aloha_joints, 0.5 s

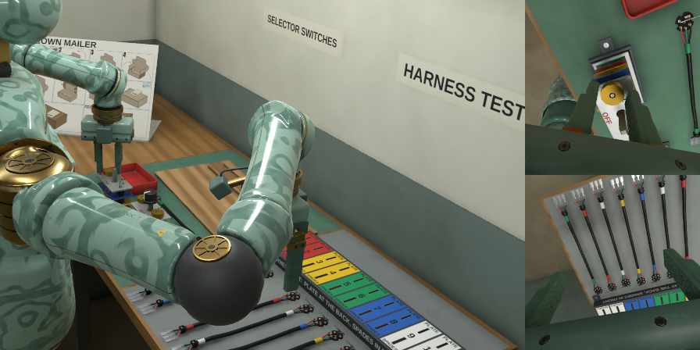R joints 102 72 -80 124 145 -127 98, 381 -321 234, 0 0 -100, 0 100 0, 110. L joints 102 83 -103 133 117 -101 -38, 334 342 120, -1 -1 -100, 87 -49 0, 31. Torso joints 334. Base. Camera -77 -1044 764, 47 78 -41, 87 -49 6
[1.787, 1.441, -1.806, 2.325, 2.037, -1.756, -0.658, 0.28, 1.783, 1.254, -1.394, 2.159, 2.525, -2.210, 1.712, 1.00, 0.334, 0.000, 0.000, 0.000]

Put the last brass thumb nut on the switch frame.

[1.820, 1.434, -1.841, 2.328, 2.032, -1.755, -1.823, 0.28, 1.785, 1.254, -1.394, 2.159, 2.527, -2.211, 1.714, 1.00, 0.334, 0.000, 0.000, 0.000]
